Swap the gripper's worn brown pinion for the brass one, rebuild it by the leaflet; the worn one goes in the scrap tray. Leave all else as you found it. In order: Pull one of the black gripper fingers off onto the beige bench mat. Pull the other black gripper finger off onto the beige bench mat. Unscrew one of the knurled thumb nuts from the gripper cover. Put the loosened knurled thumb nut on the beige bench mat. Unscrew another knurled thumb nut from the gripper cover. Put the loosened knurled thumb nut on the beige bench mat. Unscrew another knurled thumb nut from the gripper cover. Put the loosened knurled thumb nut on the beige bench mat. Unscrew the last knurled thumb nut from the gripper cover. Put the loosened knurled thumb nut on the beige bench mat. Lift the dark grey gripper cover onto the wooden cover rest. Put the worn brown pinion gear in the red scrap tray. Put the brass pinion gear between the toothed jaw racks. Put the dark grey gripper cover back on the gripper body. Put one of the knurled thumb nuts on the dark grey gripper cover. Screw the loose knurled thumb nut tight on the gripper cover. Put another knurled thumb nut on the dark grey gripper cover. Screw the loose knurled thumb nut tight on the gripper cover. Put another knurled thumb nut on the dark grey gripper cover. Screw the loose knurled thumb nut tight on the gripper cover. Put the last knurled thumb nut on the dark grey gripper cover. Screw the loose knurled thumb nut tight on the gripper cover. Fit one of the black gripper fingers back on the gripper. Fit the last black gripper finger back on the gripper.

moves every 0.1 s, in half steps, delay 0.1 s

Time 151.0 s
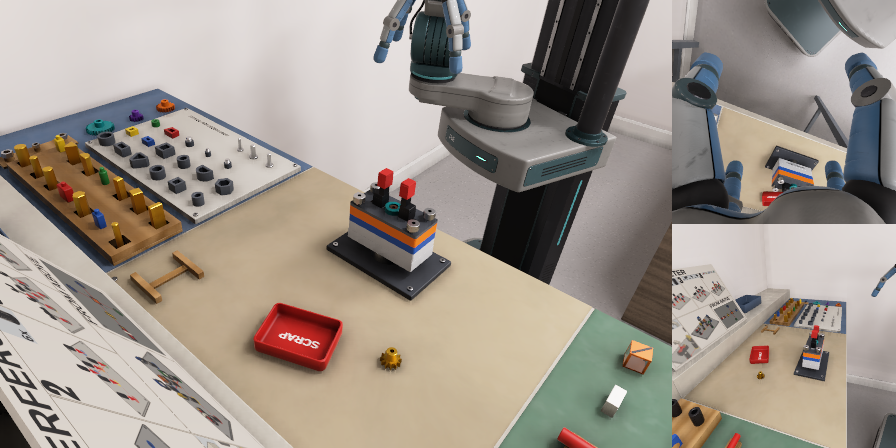C537 R543574484500600500545500411160t500407658i593500658m500593658r407500658e563523552

hold
B504500500
B515500500
B529500500
B541500499
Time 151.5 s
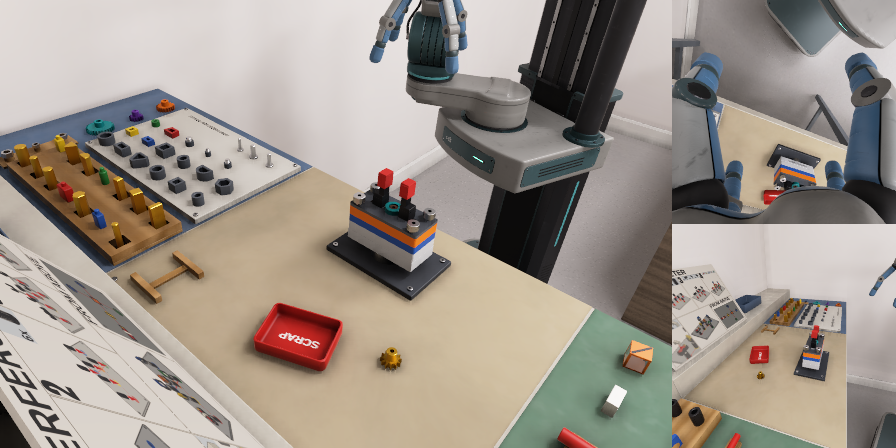C537 R540574482500600500545500411160t500407658i593500658m500593658r407500658e561523551

B550500499
B556500499
B559500499
B557500499
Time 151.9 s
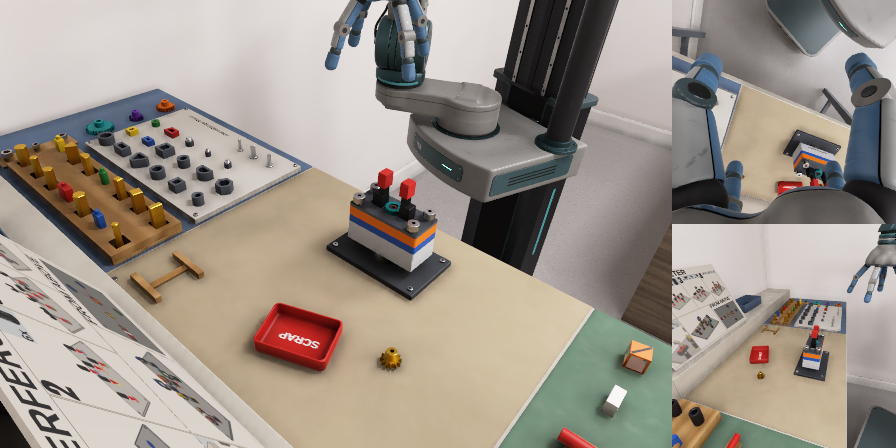C537 R519574472500600500545500411160t500407658i593500658m500593658r407500658e542523541

B550500499
B540500499
B528500499
B514500500
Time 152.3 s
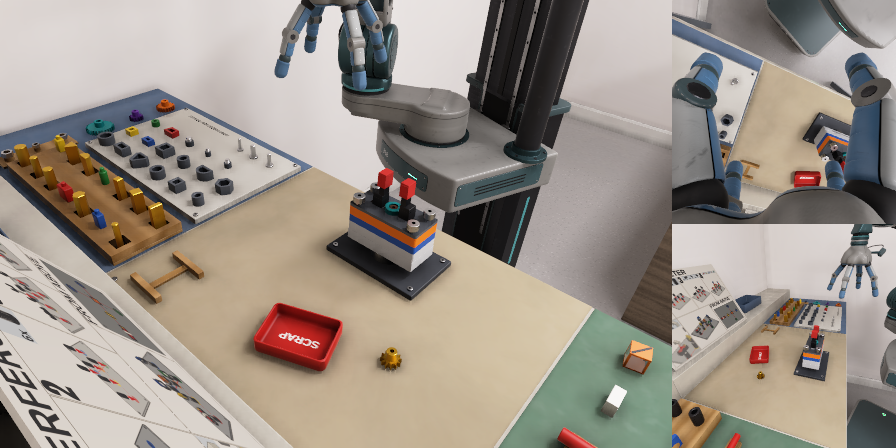C537 R502574464500600500545500411160t500407658i593500658m500593658r407500658e522523531

hold
hold
hold
hold
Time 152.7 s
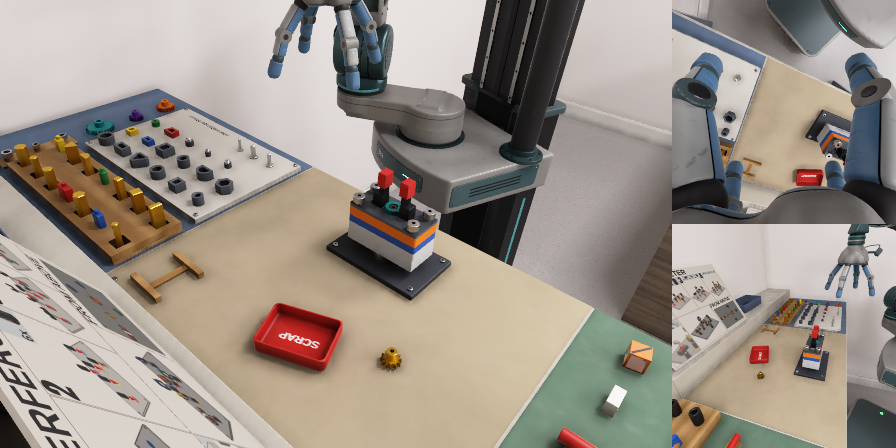C537 R499574462500600500545500411160t500407658i593500658m500593658r407500658e519523530

hold
hold
Ri503500499r497500499
Ri512500494r488500494
Ri519500490r481500490
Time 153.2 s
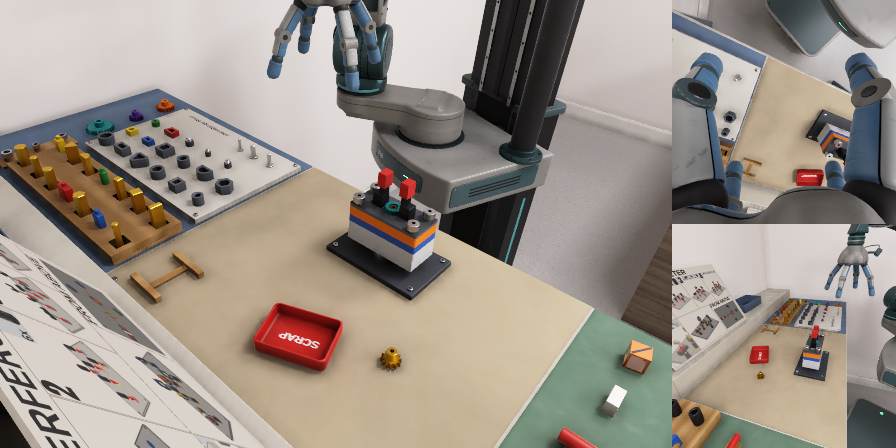C537 R499574462500600500545500411160t500407658i594500657m500593658r406500657e519523530

Ri520500488r480500488
Ri518500488r482500488
Ri513500489r487500489
hold
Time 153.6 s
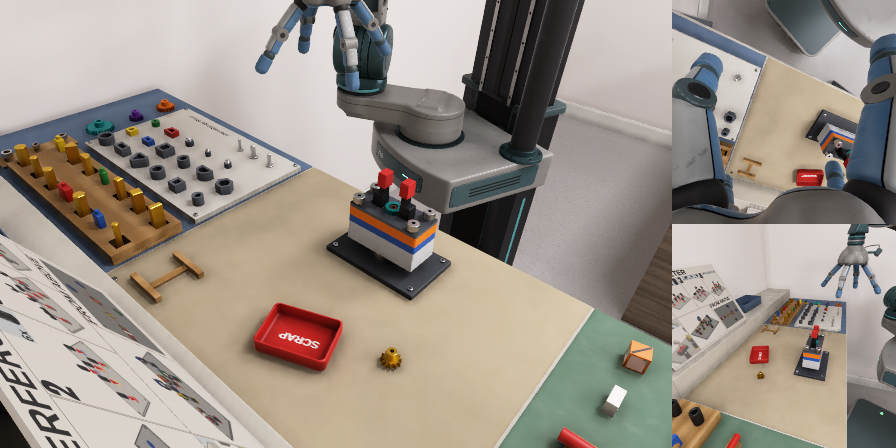C537 R499574462500600500545500411160t500407658i613500647m500593658r387500647e519523530

Rr495500496
Rt500502500i502500498m500498500
R502502494500504500500t500512500m500488500
R505502488500508500500
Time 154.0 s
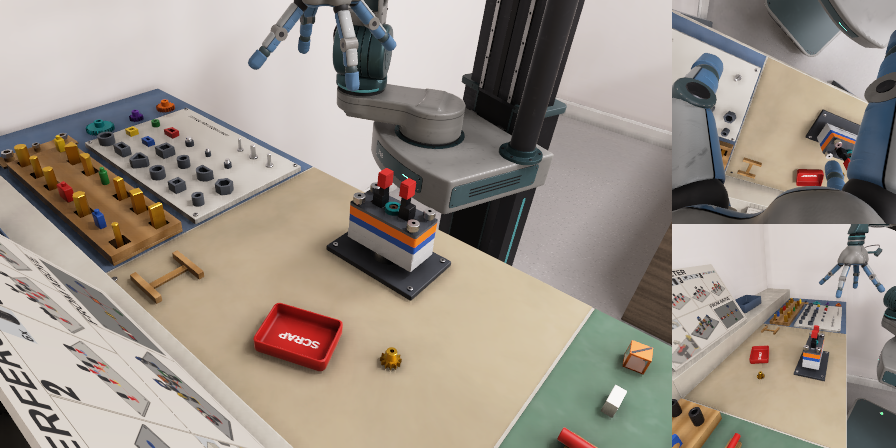C537 R499574462500600500545500411160t500408658i623500639m500592658r376500638e519523530

R510504477500514500500t500511499m500489499
R512506471500518500500t500511499m500490499
R514508465500524500500t500512500m500489500
R517508461500528500500t500513500m500488500
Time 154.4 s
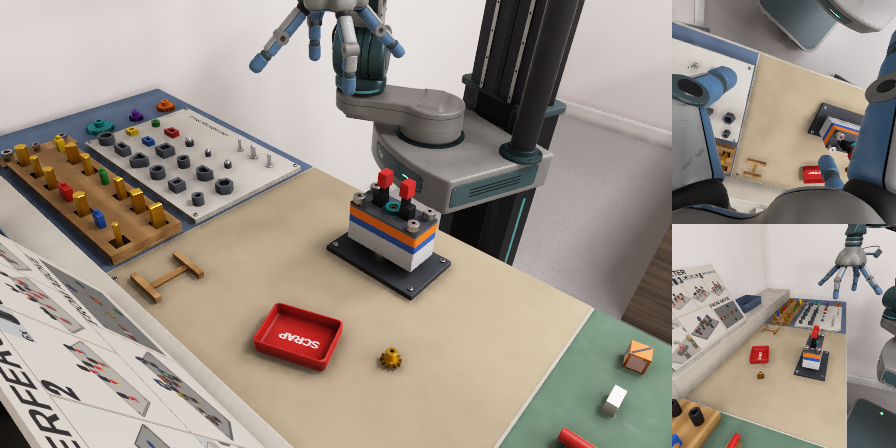C537 R501575458500600500536500407136t500423657i624500638m500578657r376500638e518523527

R521508452500532500500t500513500m500488500
R522510446500534500500t500512500m500488500
R524512442500538500500t500512500m500488500
R524512440498538500500t500512500m500488500
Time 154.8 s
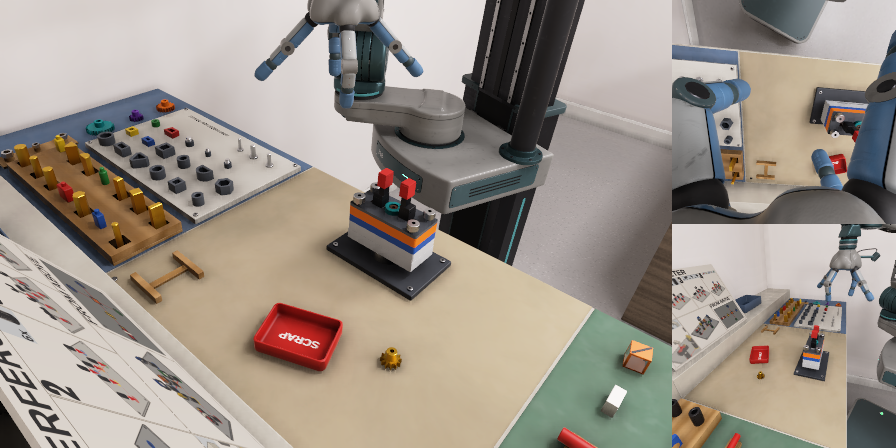C537 R505577447500600500510500401102t500441657i624500638m500562658r376500638e516523518

R524510440498538500500t500512500m500488500
R524510442500540500500t500512500m500488500
R526512442500540500500t500512500m500488500
R526512440500538500500t500512500m500488500
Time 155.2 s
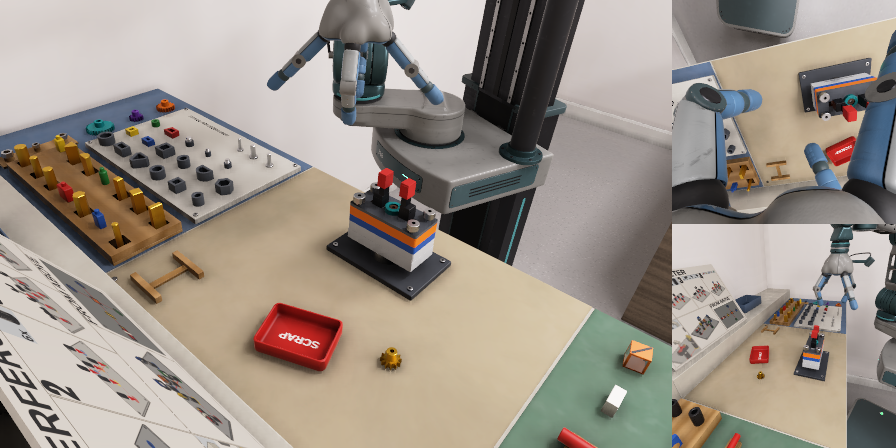C537 R510580434500600500480501402072t500457657i624500638m500548658r376500638e516524506

R526512440498538500500t500512500m500488500
R524512442498538500500t500511500m500488500
R523510448498536500500t500505500m500487500
R519508453500532500500t500502499m500497499
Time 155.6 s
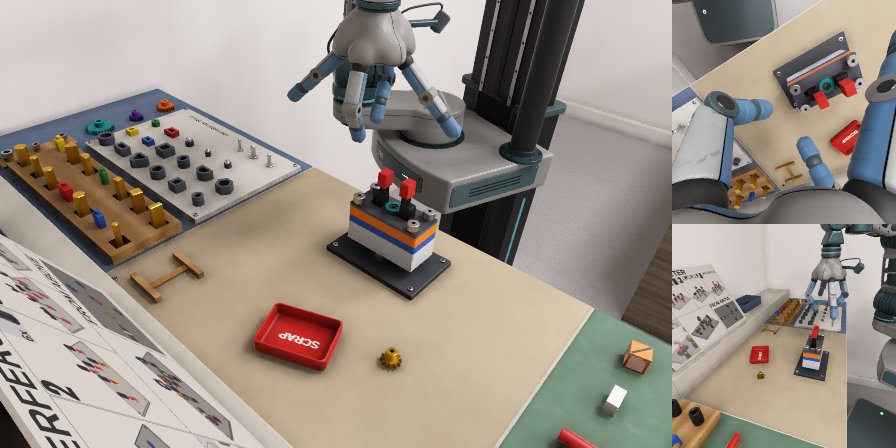C537 R515582423500600500456500410046t500470658i624500638m500536658r376500638e517526494

R517506459500526500500t500511496i498500501m500485494r502500502
R516506465498522502500t500502500i500500499m500496499r500500499
R512506473498518502500t500509496i497500502m500483493r502500502
R509504477500514500500t500495502i501500500m500505503r501500500
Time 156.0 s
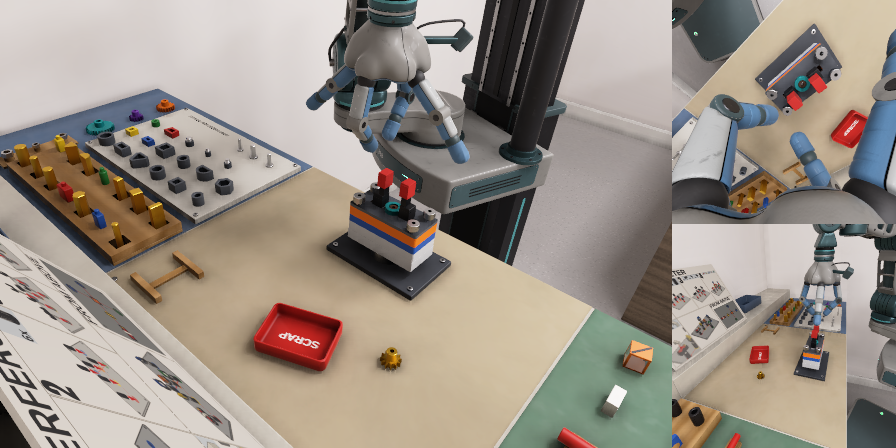C537 R519584414500600500439500421026t500478655i622500639m500523655r377500639e519527484

R505502486500510500500m500505503r499500499
Rt500494503i502500499
hold
hold
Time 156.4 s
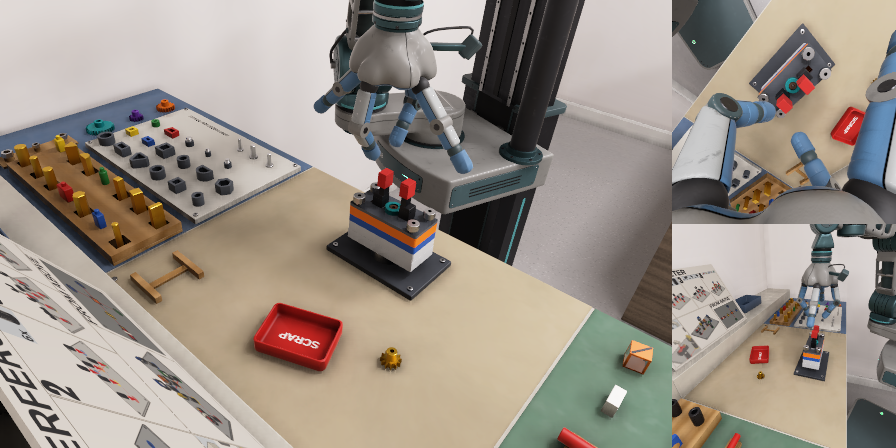C537 R520584411500600500433500426032t500474657i624500639m500525657r377500639e520528481

R500518502
R504536502
R504550504
R504558502
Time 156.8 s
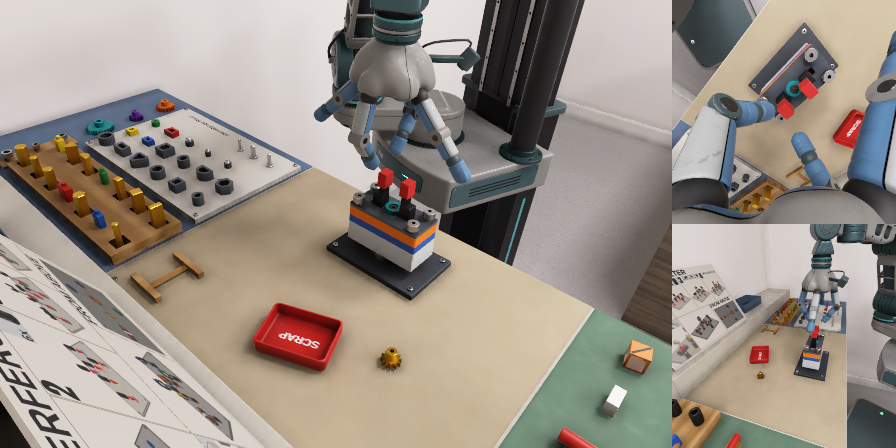C537 R520589411499600500433500426034t500473658i624500638m500526657r376500638e520531481

R502564502
R500560502
R500550500
R500536500
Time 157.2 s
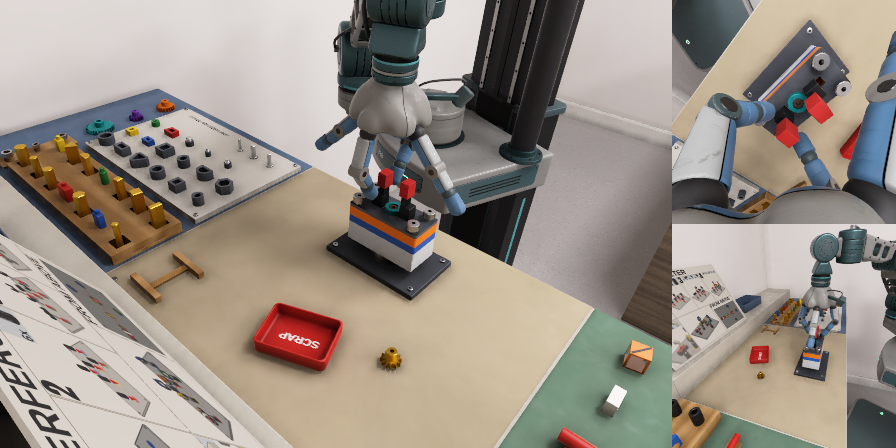C537 R521602411499600500433500426034t500473658i624500638m500526657r376500638e524544481

R500520500
hold
hold
Rt500505500m500495500
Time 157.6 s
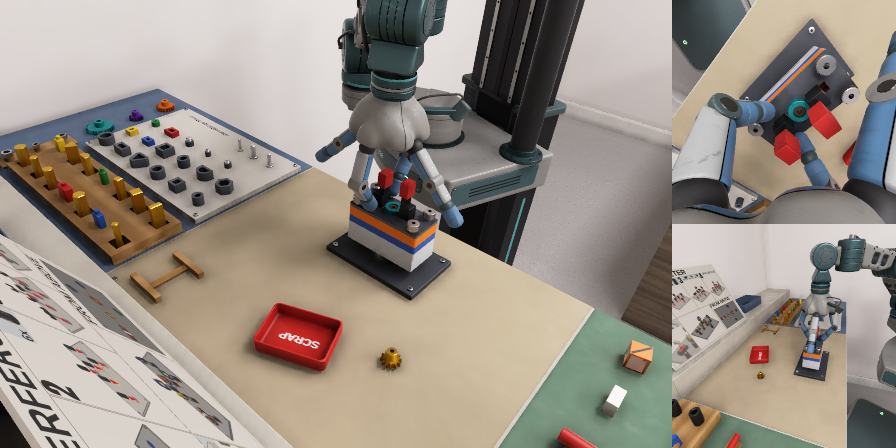C537 R521606411500600500433500426034t500473658i624500638m500526657r376500638e525549481

hold
Rt500505500m500495500
Rt500505500m500495500
Rt500505500m500495500
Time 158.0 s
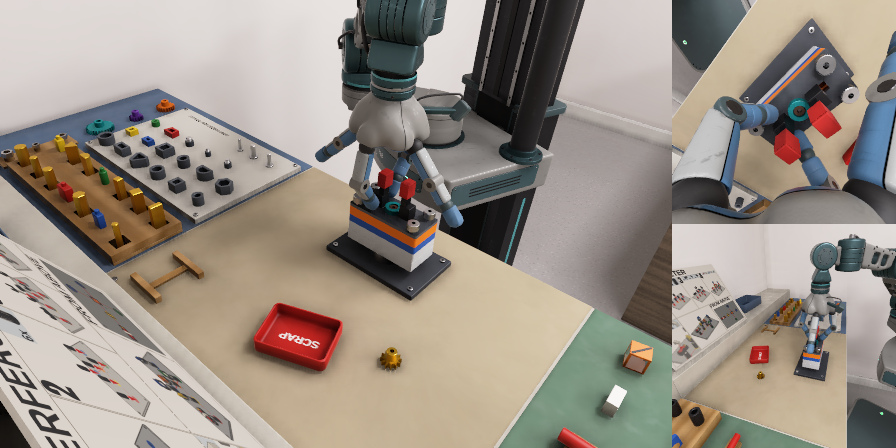C537 R521606411500600500433500426024t500478658i624500638m500522657r376500638e525549481

Rt500505500m500495500
Rt500505500m500495500
Rt500501500m500499500
Rt500511493i498500501m500483490r502500501
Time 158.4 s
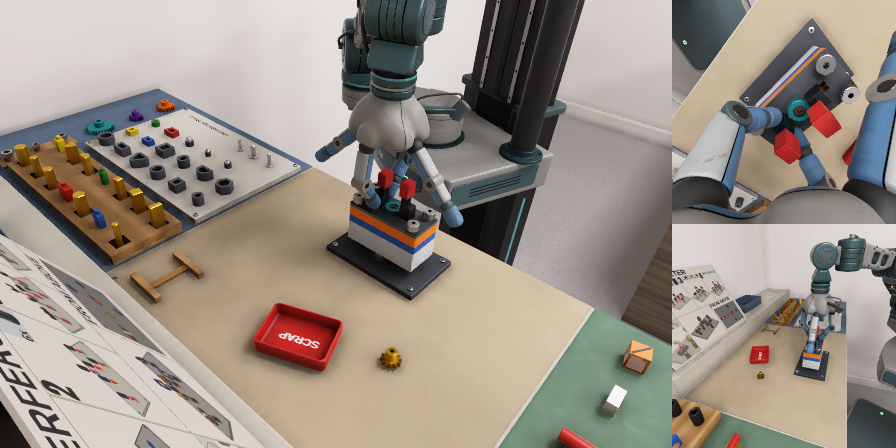C537 R521606411500600500433500426014t500484658i624500638m500517658r376500638e525549481

Rt500522486i495500504m500467477r505500504
Rt500529479i493500506m500458465r507500506
R500498500t500528481i493500505m500459467r507500505
R500496500i493500505r507500505
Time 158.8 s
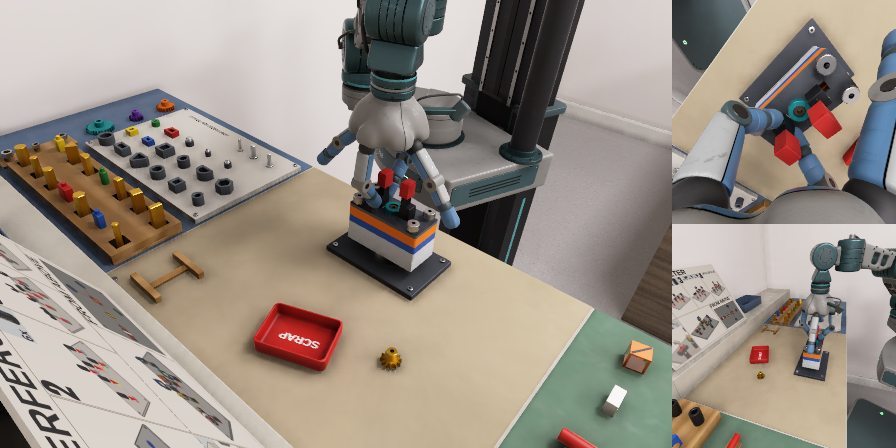C537 R521606411500600500433500426010t500486656i619500643m500515657r381500643e525549481

R500492500i493500505r507500505
R500490500i493500505r507500505
R500488500i493500505r507500505
R500494500t500527482i493500504r507500504
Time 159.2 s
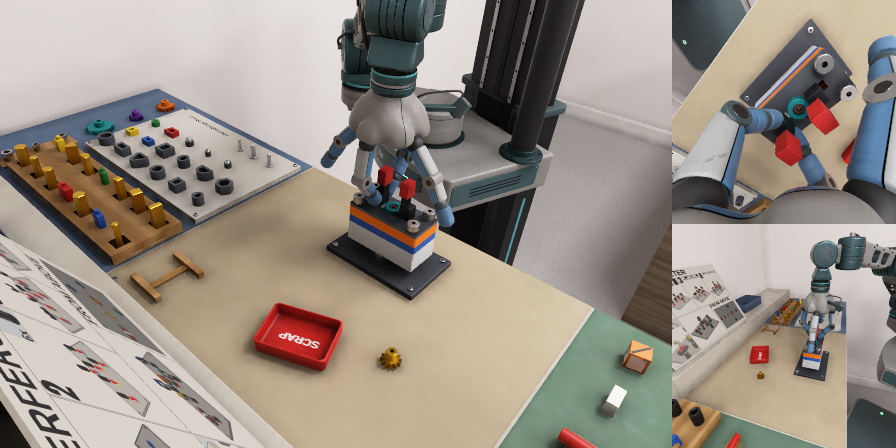C537 R521604411500600500433500426010t500486656i610500649m500515657r390500649e525548481

R500496500i493500504r507500504
R500496500i492500504r508500504
R500494500
R500494500i494500503r506500503
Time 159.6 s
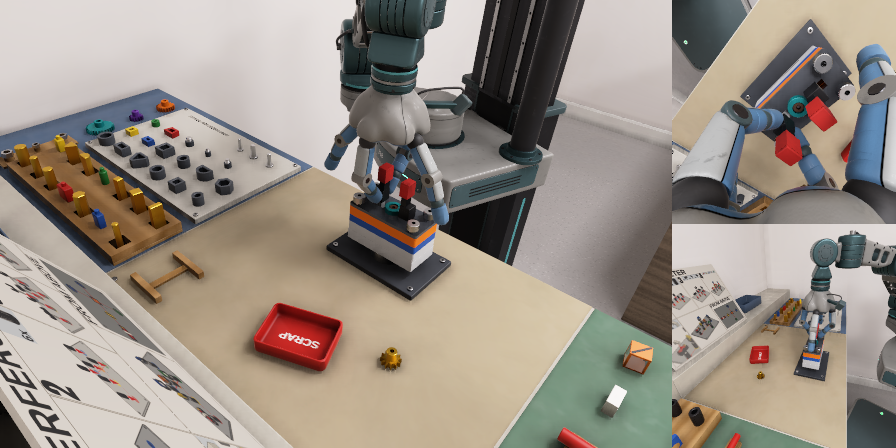C537 R521604411500600500433500426010t500486656i603500653m500515657r397500653e525547481

hold
hold
hold
R500496500
R500490500
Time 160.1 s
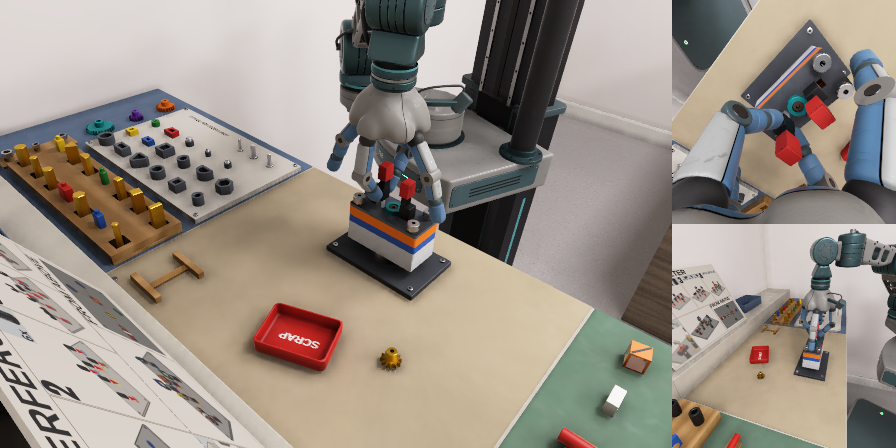C537 R521603411500600500433500426010t500486656i597500656m500515657r403500656e524546481

R498478500
R496470496
R487476489
R479488479
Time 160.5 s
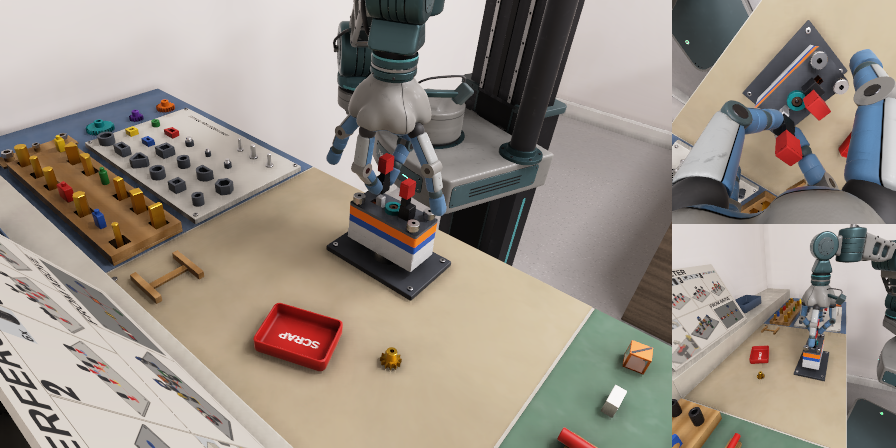C537 R521599411500600500433500426010t500486656i597500656m500515657r403500656e523542481

R466506468
R455520459
R444532450
R440536444
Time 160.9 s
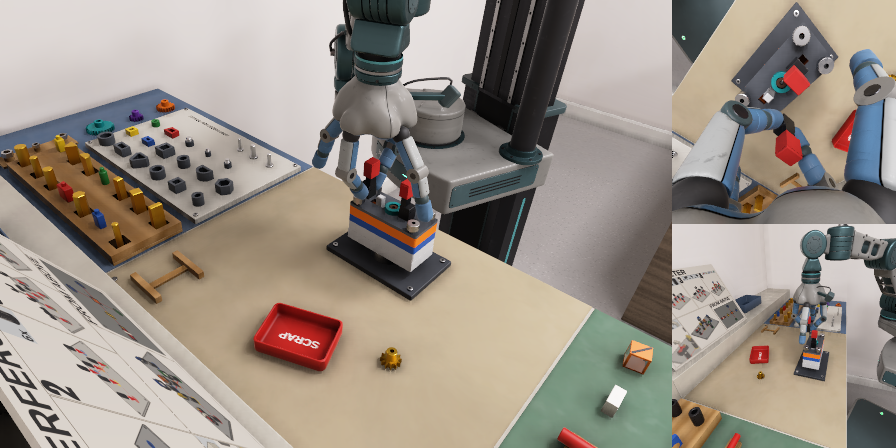C537 R514599405500600500433500426010t500486656i597500656m500515657r403500656e519543474

R444534448t500526482m500459466
R455532457
R466534470
R476540478
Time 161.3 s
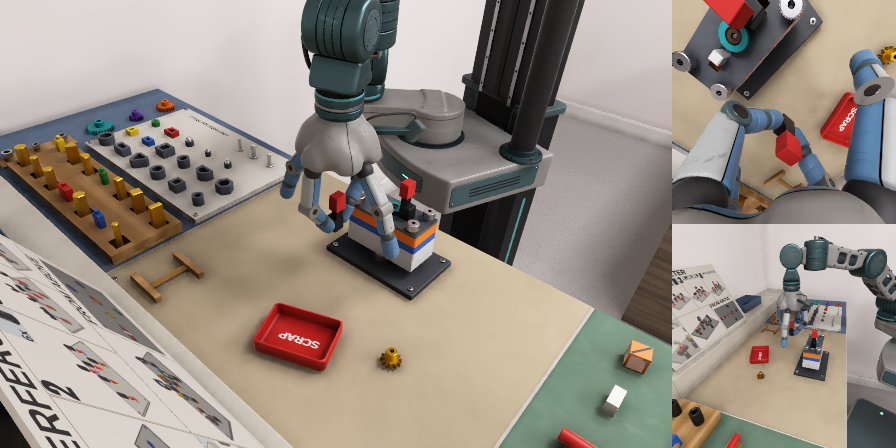C537 R502607394500600501433501426010t500486656i597500656m500515657r403500656e513550463

R485550487
R496562494
R498568500
R500568500
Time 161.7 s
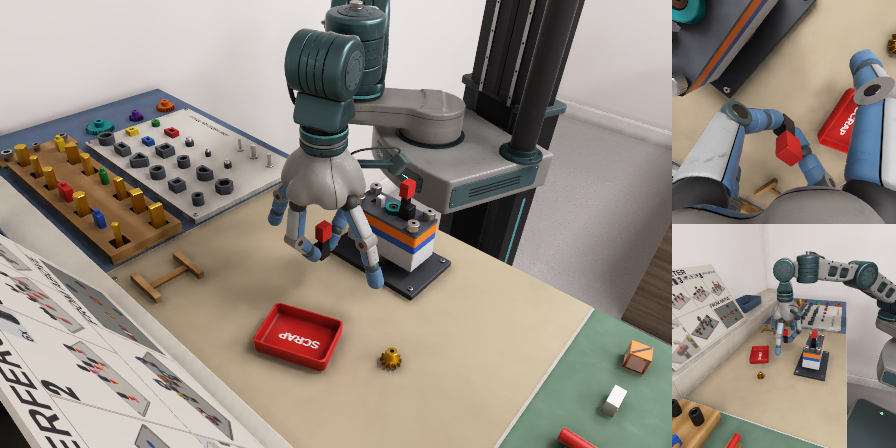C537 R499617391500600500433500426010t500486656i597500656m500515657r403500656e512560460

R500554500
R500536500t500520488m500467476
R500518500t500507496m500488493
Rt500499500m500501500
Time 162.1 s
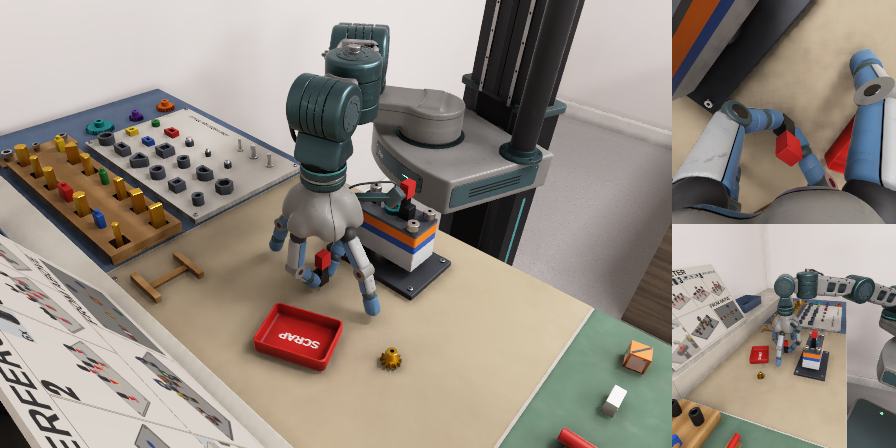C537 R499629391500600500433500426010t500486656i597500656m500515657r403500656e512572460

Rt500497500m500503500
Rt500496500m500505500
Rt500490500i513500493m500509500r487500493
Rt500491501i515500492r485500492
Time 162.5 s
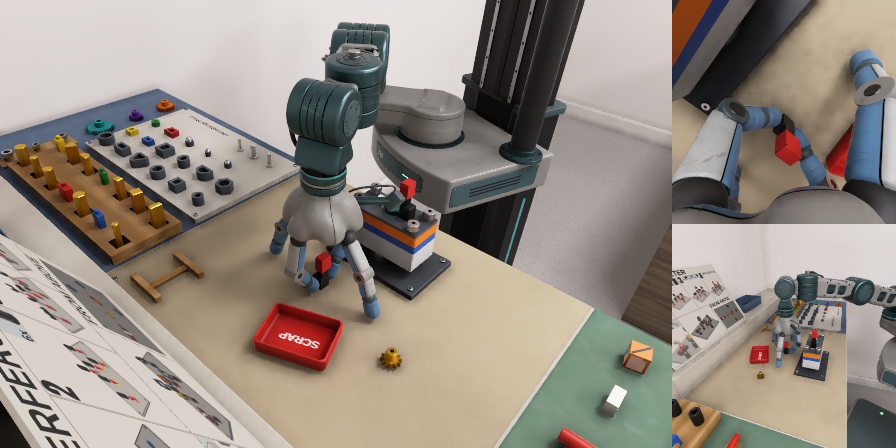C537 R499630391500600500433500426017t500482656i597500656m500519657r403500656e512573460

Rt500494501i515500491r485500491
Ri514500490r486500490
Ri513500490r488500490
Rr491500492
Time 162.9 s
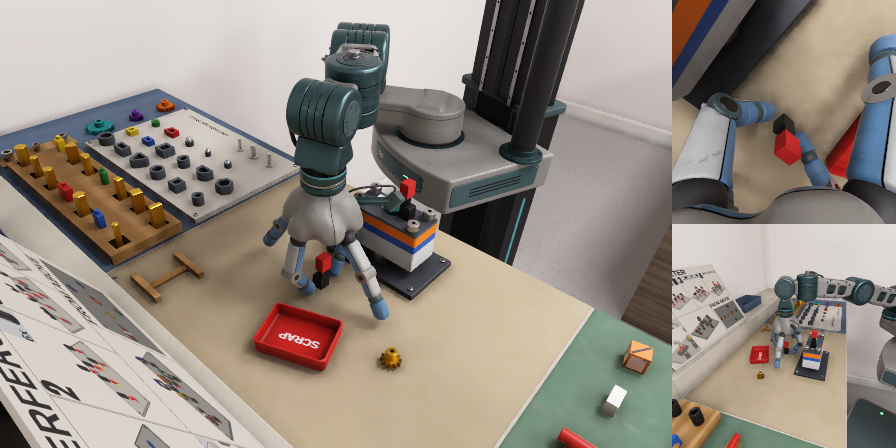C537 R499630391500600500433500426034t500474657i614500646m500526657r386500646e512573460

Rr495500495
Ri502500498r498500499
R500496502r498500499
R500482502
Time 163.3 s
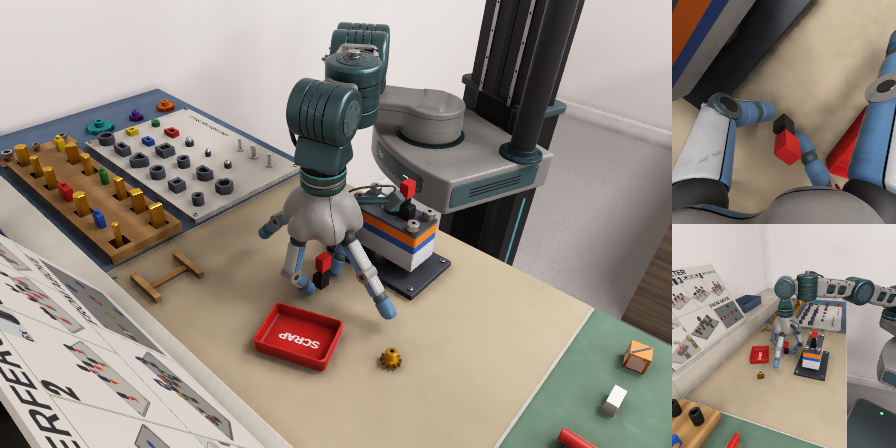C537 R499630391500600500433500426034t500473657i623500639m500526657r377500638e512573460

R500464500
R500444500
R500426500
R500408500
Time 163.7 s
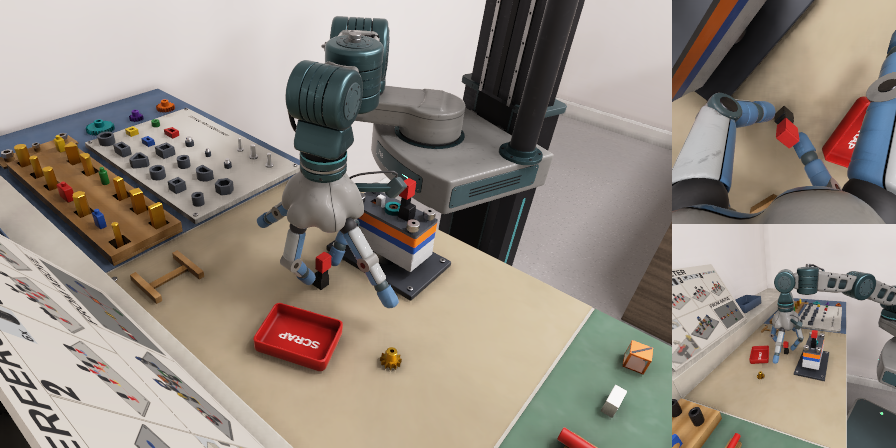C537 R499624391500600500433500426034t500473657i624500638m500526657r376500638e512566460

R500398500
R500396500
R500398500
R500416500
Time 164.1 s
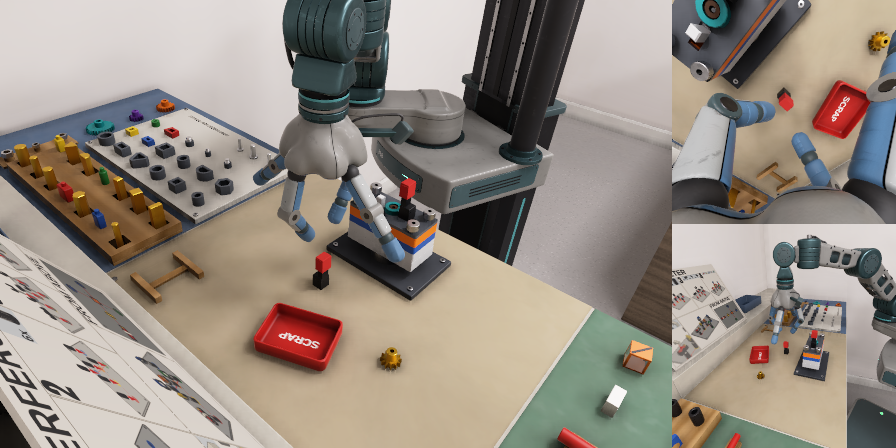C537 R499602391500600500433500426034t500473657i624500638m500526657r376500638e512546460

R502434500e518436501
R502446502e516458501
R504450506e518476499
R510450505e516490495
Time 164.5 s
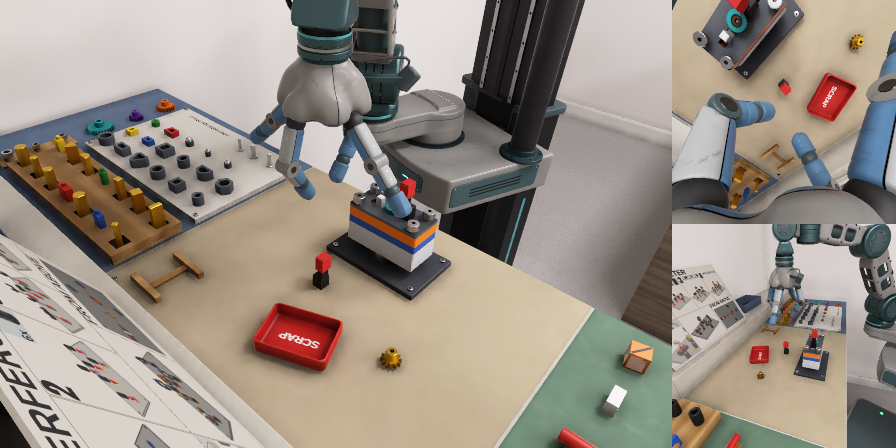C537 R499586391500600500433500426034t500473657i624500638m500526657r376500638e515531460

R521462509
R533480514
R553498520
R570510527
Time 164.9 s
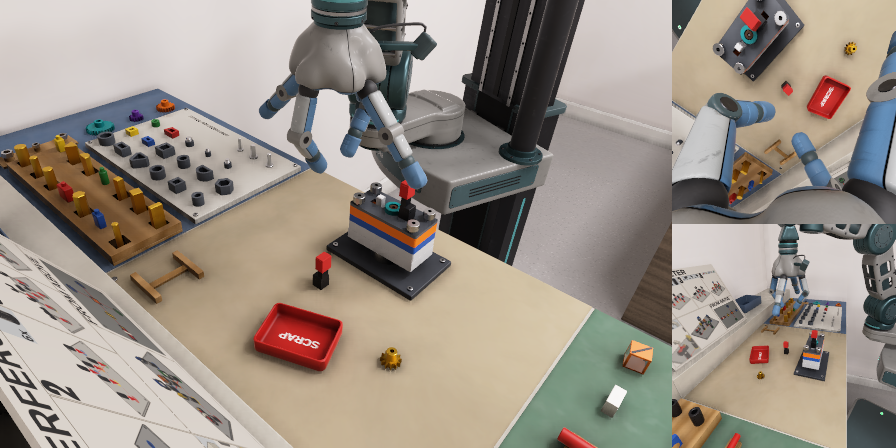C537 R503578393500600500433500426034t500473657i624500638m500526657r376500638e519529462

R580514533
R584516534
R578518531
R564522526e526488530
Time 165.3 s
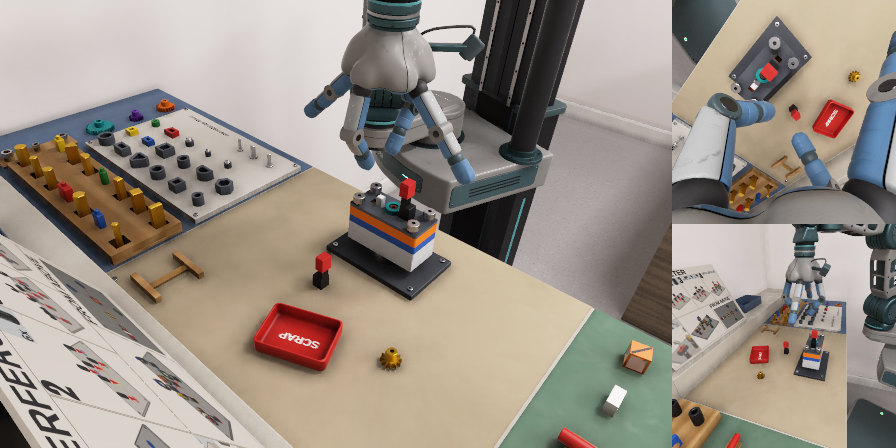C537 R520581399500600500433500426034t500473657i624500638m500526657r376500638e524526470

R541526519e519492521
R525530510e509496511
R508524503e502500504
hold
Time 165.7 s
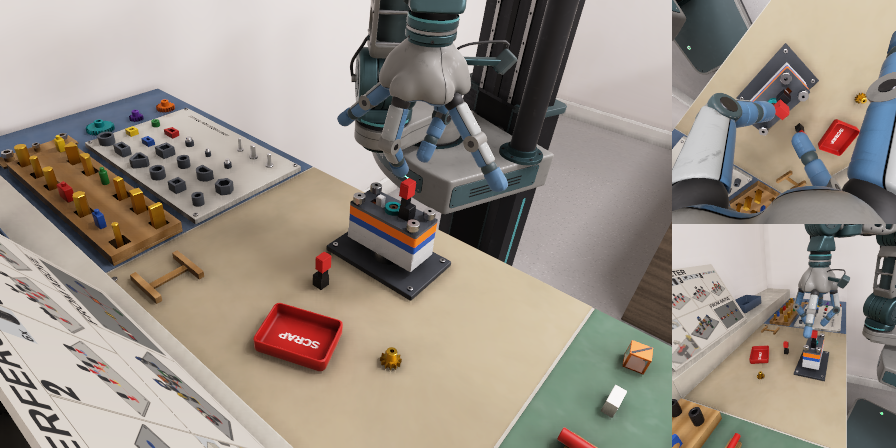C537 R530587403499600500433500426034t500473657i624500638m500526657r376500638e527524475

R502502500
hold
hold
R498510500
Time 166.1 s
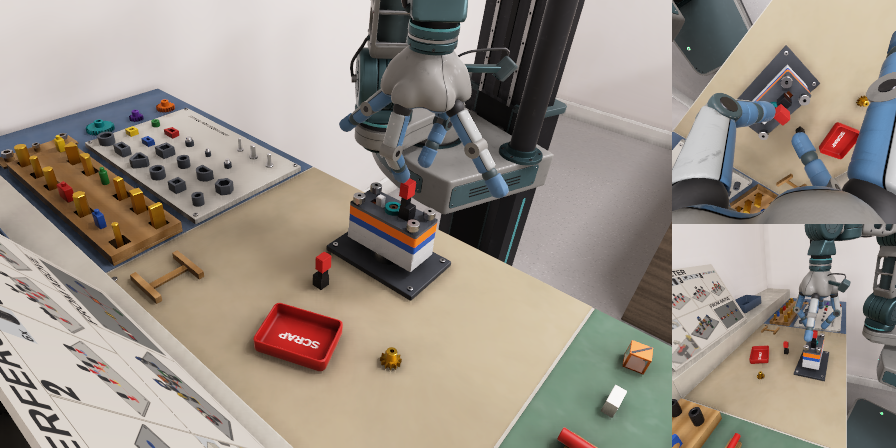C537 R530588403500600500433500426034t500473657i624500638m500526657r376500638e528524475

R498524500
R500538500
R500546500
R500552500
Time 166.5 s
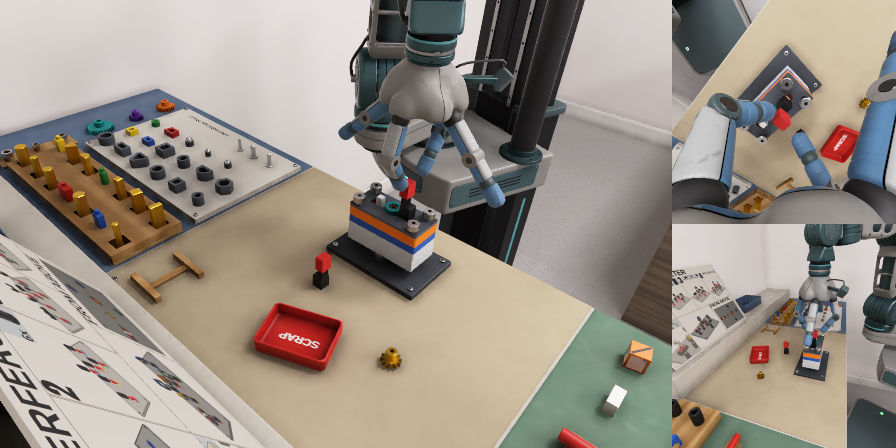C537 R530593403500600500433500426034t500473657i624500638m500526657r376500638e527524475

R500552500
R500544500
R500532500
R500518502
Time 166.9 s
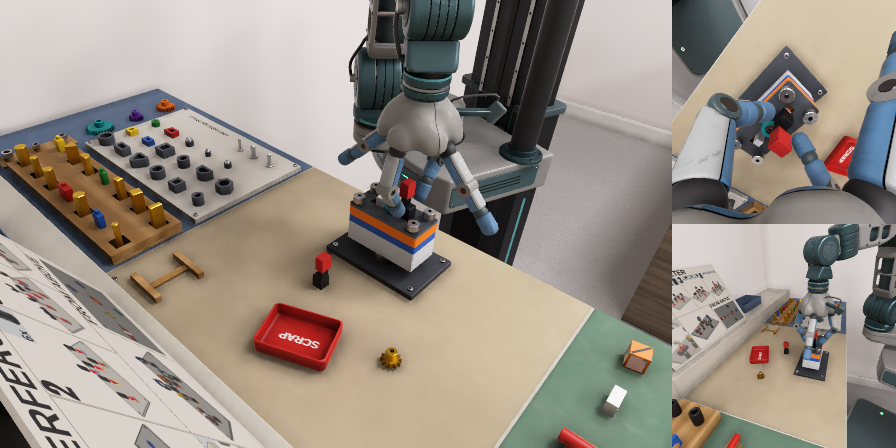C537 R530602403500600500433500426034t500473657i624500638m500526657r376500638e527524474

hold
hold
R498500500t500502500m500498500
Rt500505500m500496500
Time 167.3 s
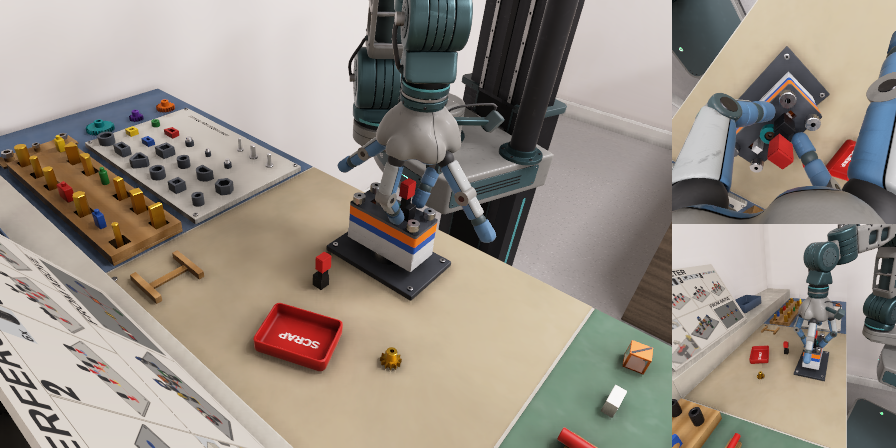C537 R530606403500600500433500426034t500473657i624500638m500526657r376500638e527524473

R500500500
Rt500505500m500496500
Rt500505500m500496500
Rt500505500m500496500
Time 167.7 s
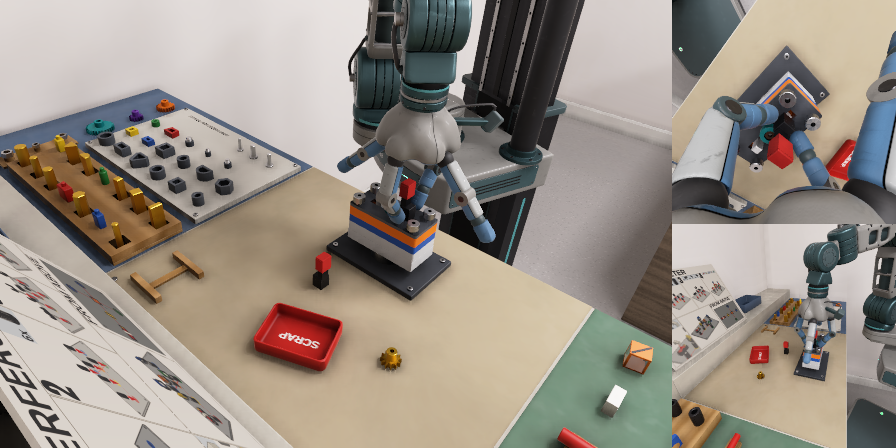C537 R530606403500600500433500426025t500479657i624500638m500523657r376500638e527525473

Rt500505500m500496500
Rt500505500m500496500
Rt500501500m500496500
Rt500502499m500497499
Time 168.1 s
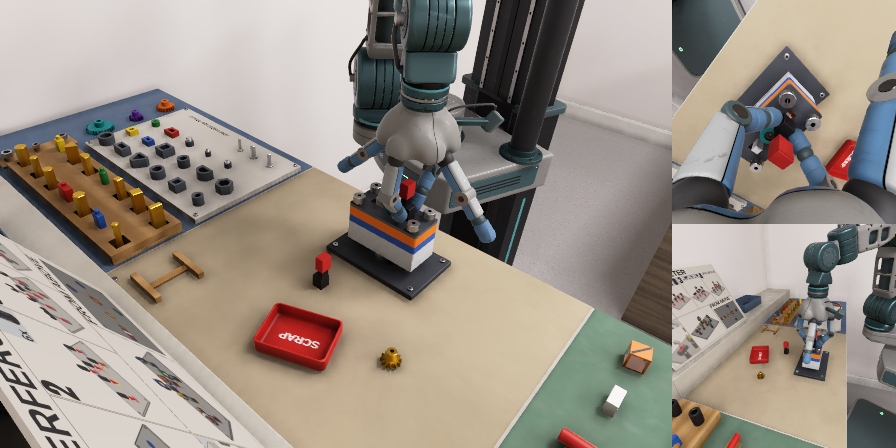C537 R530606403500600500433500426016t500484658i624500638m500519657r376500638e527525473

Rt500514492i498500502m500480488r503500502
Rt500525484i495500505m500465475r506500505
Rt500529479i493500506m500459467r507500506
Ri493500506r507500505
